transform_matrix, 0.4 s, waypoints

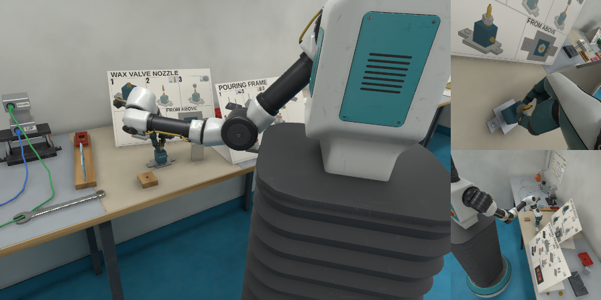R 517 -317 893, 0 0 -100, -17 -99 0, 6, tips 15 32 124, 15 61 125, 7 45 63, -10 42 56, -22 42 51. Base. Camera 126 549 1382, 16 -87 -47, -98 -20 5
matrix: 0.985 -0.171 0.004 0.517 -0.171 -0.985 -0.004 -0.317 0.005 0.003 -1.000 0.893; gripper: 0.006; thumb: 0.015 0.032 0.124; index: 0.015 0.061 0.125; middle: 0.007 0.045 0.063; ring: -0.010 0.042 0.056; little: -0.022 0.042 0.051
base: 0.000 0.000 0.000

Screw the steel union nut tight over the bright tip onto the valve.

matrix: 1.000 -0.025 0.000 0.517 -0.025 -1.000 -0.001 -0.316 0.000 0.001 -1.000 0.894; gripper: 0.000; thumb: 0.014 0.032 0.124; index: 0.015 0.062 0.125; ring: -0.010 0.041 0.056; little: -0.021 0.042 0.050
